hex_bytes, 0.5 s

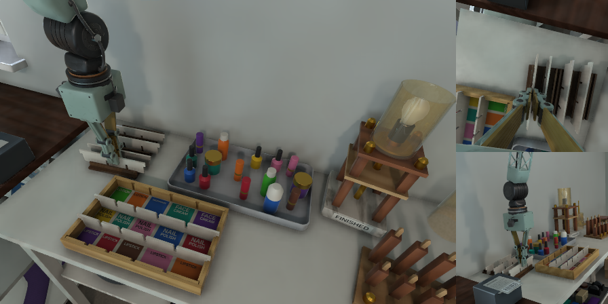R -282 529 541, 0 100 1, 20 -1 98, 4. Base. Camera 589, 6 67 74, 100 -9 0

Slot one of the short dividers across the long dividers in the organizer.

5C268260080E7FFB7FFFF800800800
